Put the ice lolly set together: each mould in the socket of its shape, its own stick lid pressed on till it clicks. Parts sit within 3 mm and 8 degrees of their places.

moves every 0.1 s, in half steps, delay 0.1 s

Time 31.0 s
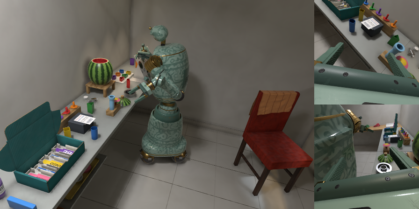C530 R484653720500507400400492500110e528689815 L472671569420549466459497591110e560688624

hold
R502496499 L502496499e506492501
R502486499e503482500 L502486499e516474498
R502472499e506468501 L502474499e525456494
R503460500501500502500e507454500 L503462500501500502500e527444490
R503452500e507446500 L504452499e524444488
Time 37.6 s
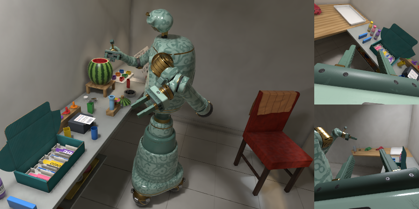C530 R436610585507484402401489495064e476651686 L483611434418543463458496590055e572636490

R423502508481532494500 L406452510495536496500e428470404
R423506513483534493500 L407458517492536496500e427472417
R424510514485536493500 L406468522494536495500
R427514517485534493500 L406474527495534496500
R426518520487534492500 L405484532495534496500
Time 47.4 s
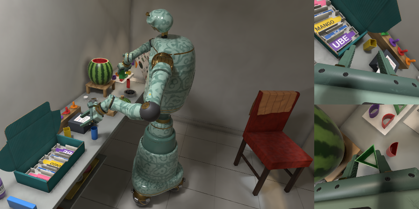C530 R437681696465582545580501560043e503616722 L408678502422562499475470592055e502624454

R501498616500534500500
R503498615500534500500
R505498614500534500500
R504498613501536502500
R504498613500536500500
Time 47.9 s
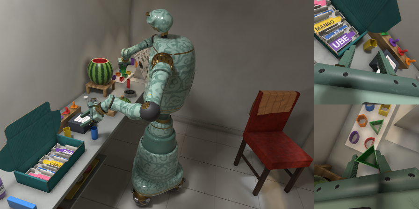C530 R438681725481582554594500534043e509608724 L408678502422562499475470592055e502624454

R504500613500536500500
R502504611500536500500
R503518601503536500500
R505530590503536500500e462532488
R504548571502536499500e450540481
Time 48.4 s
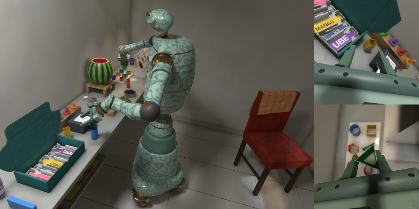C530 R438682755500582557600500501043e506611723 L408678502422562499475470592055e502624454

R502560548500534500500
R502560523500526500500
R502548506503518500500
R502528496
R502510496500502500500
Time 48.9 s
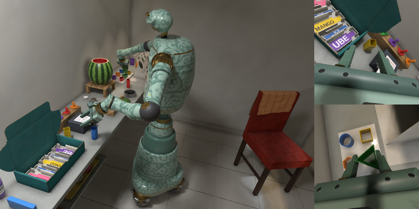C530 R439697766516582555596500472043e494621718 L408678502422562499475470592055e502624454

R500500497
hold
hold
hold
R499500498
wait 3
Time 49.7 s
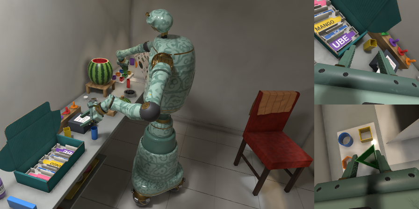C530 R439698766516582555596500472043e493622717 L408678502422562499475470592055e502624454

R498512504500498500500
R496524508499498498500
R497532507499498498500
R500534503
R502532499
R502528499
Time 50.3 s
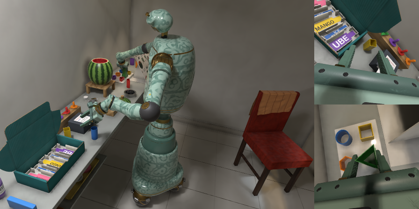C530 R438704767516582554596499474043e490626714 L408678502422562499475470592055e502624454

R500516500
hold
hold
R500502500500500500521
hold
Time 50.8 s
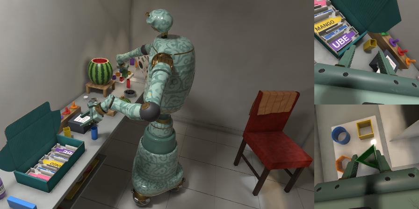C530 R438708767516582555596499474043e488628713 L408678502422562499475470592055e502624454

hold
hold
R502494499
R500476497
R499458491
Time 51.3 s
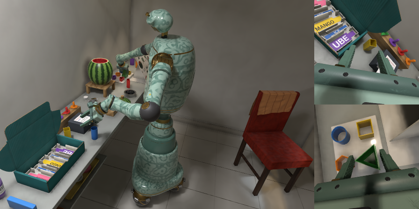C530 R438708767516582555596499474064e488628713 L408678502422562499475470592055e502624454

R495442476498496501500
R494436457498492501500
R492458433498486501500
R490486409497480500500
R496502400497476500500
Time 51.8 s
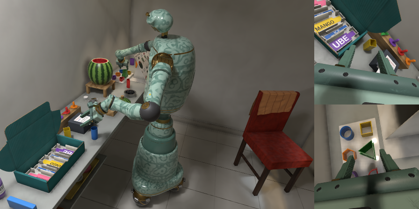C530 R437695758512583555598500480064e496620719 L408678502422562499475470592055e502624454

R502506398496474501484
R515508399496474501500
R526508401497474500500
R536508406497474500500
R543510408496474501500
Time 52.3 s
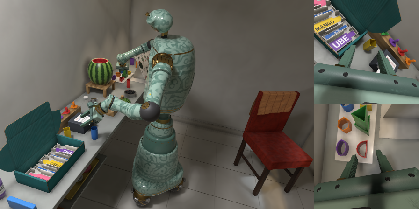C530 R439696731498584555600500503048e502618721 L408678502422562499475470592055e502624454

R550510418494476499500
R551510427496478498500
R542508446497484500500
R528504463497490500500
R515502482499494498500
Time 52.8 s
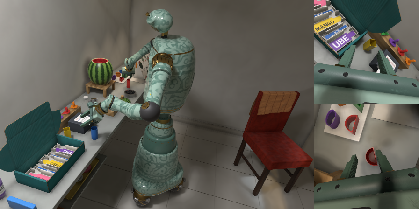C530 R451698711488585551597500523048e507616723 L408678502422562499475470592055e502624454

hold
hold
hold
hold
R499516506
R498532511
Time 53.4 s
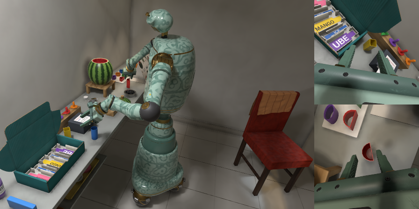C530 R453698709487586550597500526048e508615723 L408678502422562499475470592055e502624454

R498542514
R496542512
R498538511
R497530510500498503500
R499516506
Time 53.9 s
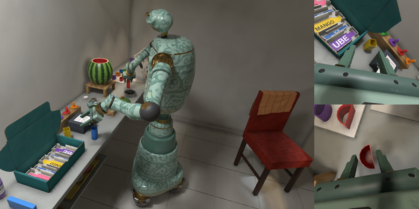C530 R452709712487586550597500526048e506620721 L408678502422562499475470592055e502624454

R501506502500500500500
hold
R500498500500500500460
R500498500500500500460
R500498500500500500470
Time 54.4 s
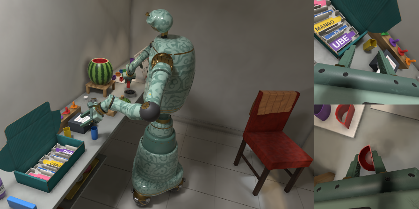C530 R452711713486586550596500526028e506621721 L408678502422562499475470592055e502624454

hold
R500496500
R501480502
R497460507500504500500
R485454528500514500500
R471458550500524500500
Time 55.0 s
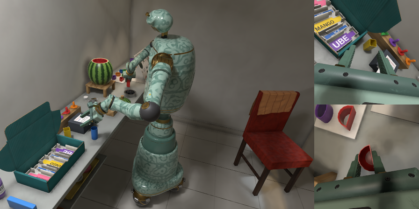C530 R452706713487586550597500525027e507619722 L408678502422562499475470592055e502624454

R465468564500532500500
R461476567500534500500
R460482568500534500500
R461486569500534500500e463508489
R463488565501532502500e461512486
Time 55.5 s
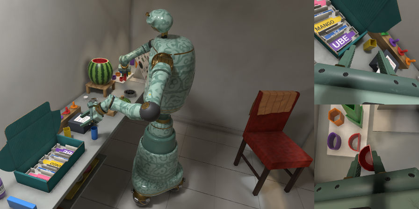C530 R442699729501586551600500498027e503618721 L408678502422562499475470592055e502624454

R465490559501530502500
R473494546501522502500
R483496532501514502500
R492498516
R498498504500502500500
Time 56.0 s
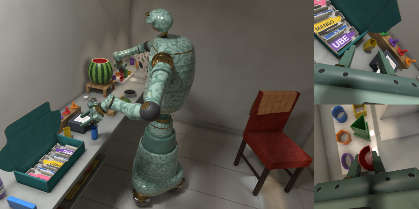C530 R434697743513586549597500474027e494622717 L408678502422562499475470592055e502624454

hold
hold
R497514500
R497530500
R499536498
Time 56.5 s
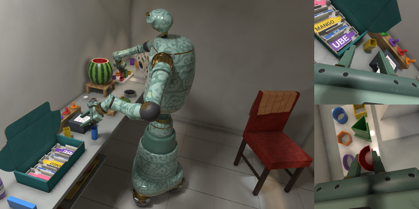C530 R434698744513586549596500473027e493623717 L408678502422562499475470592055e502624454

R500536500
R501534502
R500530500
R502518499
hold
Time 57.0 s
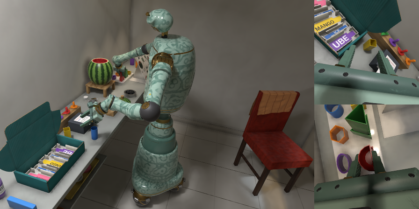C530 R433707744513586549596500473027e490628714 L408678502422562499475470592055e502624454

R502502499500500500500
hold
R500502500499500498521 L497500502499498498500
L483510507493494497500
R500496500 L465520517488492494500
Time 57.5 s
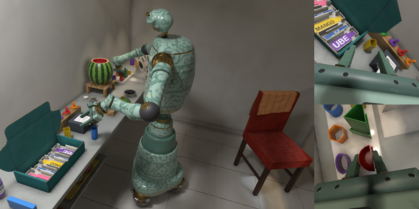C530 R433708744514586550596500473047e490628713 L407679502422563497473471592055e501625455

R500476497 L445532529482488488500
R500454490 L432540538478482483500
R504436475 L430542542477482482500
R510426459 L434540542478484483500
R523440435 L449530531484486487500
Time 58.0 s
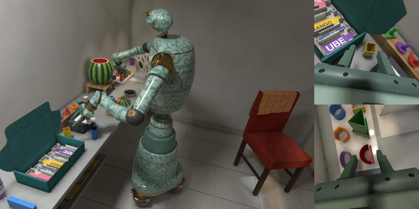C530 R434698740514586550596500474048e492624716 L391688511433570476459491591055e485645473

R535462414 L466518521489490491500
R542478404500502500500 L485510510
R543486401 L495502503499498498500
R543496398
R543506401
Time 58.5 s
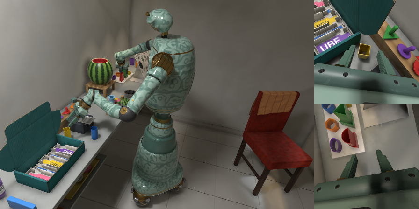C530 R443689717513586550596501473048e497619720 L384692515439572467453500588055e474650486

R541518402 L502500499
R540524404
R537530407
R536532416
R528528436
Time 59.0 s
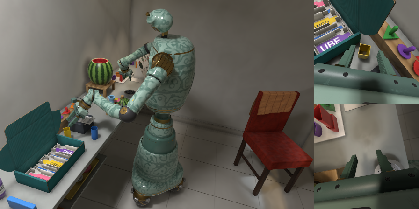C530 R454695692514586550596500473048e494625716 L385692514439572467453500588055e474650486

R519520457
R509510479
R504502492
hold
hold
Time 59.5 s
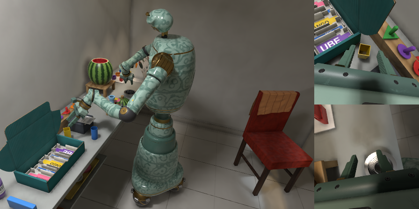C530 R458699684514586549596500473048e490630712 L385692514439572468453500588055e474650486

hold
hold
hold
R501498502
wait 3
L495518496
L487536492
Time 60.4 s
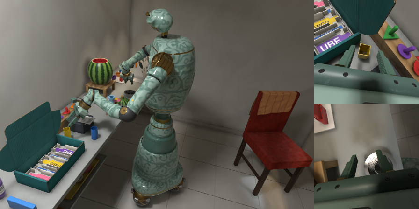C530 R458698684514586549596500473048e491630712 L384692514439572468453500588055e474650486

L485546489
R500500500 L485546489
L486542490
L488534494
L495520496
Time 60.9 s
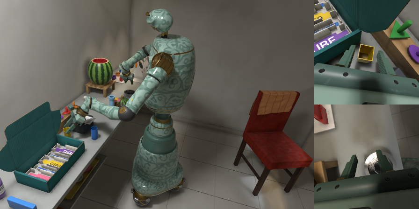C530 R458699684514586549596500473048e491630712 L380704512439572467453500588055e473651489

hold
hold
L503500500500500500460
L500500500500500500460
L500498500500500500460
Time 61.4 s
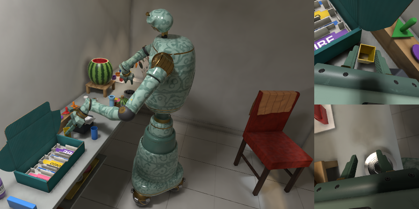C530 R458699684514586549596500473048e491630712 L380706511439572467453500588034e473652490

hold
L502496499
L503476500
L508454504500502500500
L527438518500506500500
L550430529500510500500
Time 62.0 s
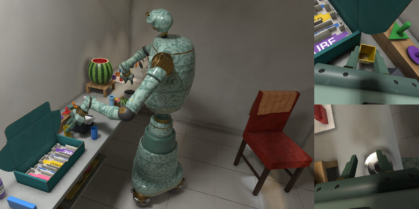C530 R458699684514586549596500473048e491630712 L380701512438572468454500589034e473651488

L557418526500514500500
L553412519500516500500
L542404507500516500500
L532400497500516500500
L521396488500516500500
